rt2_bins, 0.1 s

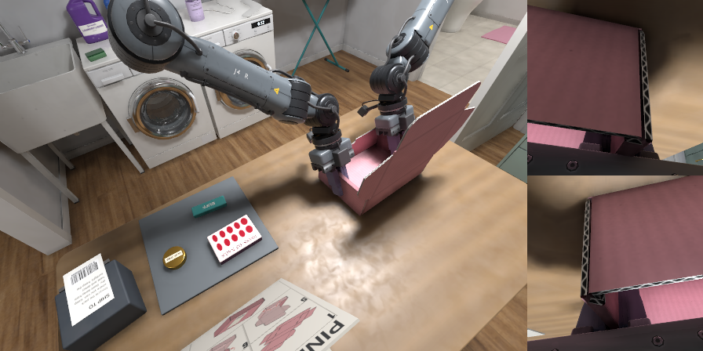R 393 -90 891, 50 3 -86, -5 100 0, 13. L 380 135 882, 48 3 -88, -6 100 0, 13. Base. Camera 658 -411 1418, -60 26 -76, 49 87 -9

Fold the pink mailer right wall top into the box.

0 128 128 126 128 128 128 226 129 128 131 128 128 128 179 128 128 128
